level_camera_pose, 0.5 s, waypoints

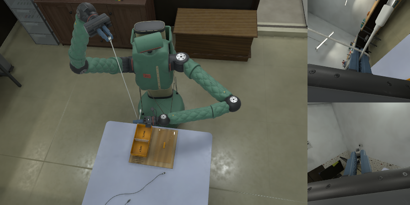R -276 740 777, 58 1 -81, -81 -1 -58, 11. L -312 1568 784, -100 0 -1, 0 96 27, 3. Base. Camera 1889, -10 85 51, 99 11 0
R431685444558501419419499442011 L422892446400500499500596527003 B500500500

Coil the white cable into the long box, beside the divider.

R431685444557500418418500443000 L422891446400500499500596528024 B500501500
